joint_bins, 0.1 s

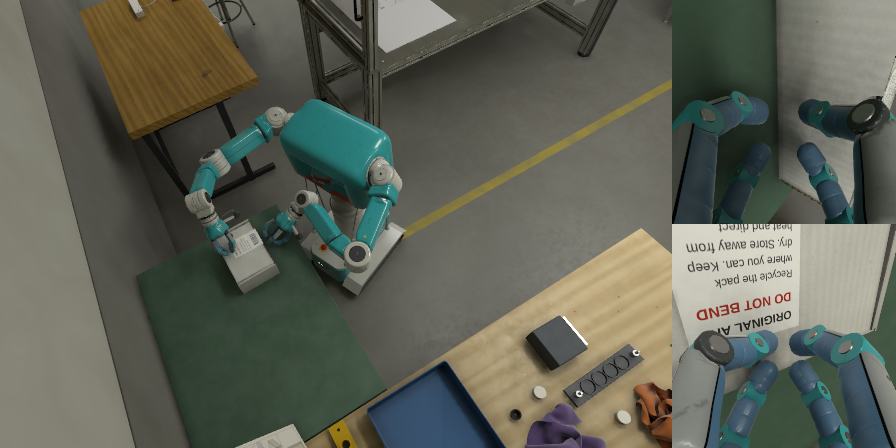R joints 92 33 -42 67 86 -86 28, 615 -43 103, 19 50 -85, 88 29 37, 16, tips 0 -15 123, 14 0 123, 0 15 123, -15 0 123. L joints 83 37 -64 131 -149 92 127, 468 15 34, 76 -32 -57, 64 52 57, 30, tips 0 22 123, 22 0 123, 0 -22 123, -22 0 123. Torso joints 247. Base. Camera 845 780 1396, -36 -38 -86, -61 79 -9

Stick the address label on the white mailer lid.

124 130 128 140 128 127 135 33 128 128 128 128 128 128 128 128 128 128 128 128 128 127 128 124 128 125 126 62 128 128 128 128 128 128 128 128 128 128 128 128 128 128 128 128
